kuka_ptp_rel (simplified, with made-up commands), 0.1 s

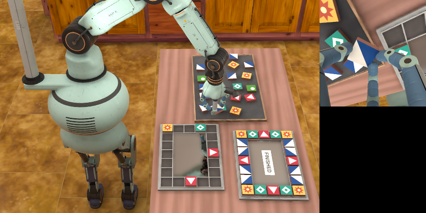R joints 101 49 97 12 37 124, -132 -519 834, -1 2 -100, -58 81 2, 32, tips 0 -44 146, 12 7 146, -12 8 146. Torso joints 277. Base. Camera -1450 -435 2104, 72 7 -69, 6 -100 -4

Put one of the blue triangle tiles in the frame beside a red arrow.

PTP_REL {A1 2.01, A2 0.81, A3 -0.69, A4 -0.51, A5 0.10, A6 2.82}
GRIP(17.2)
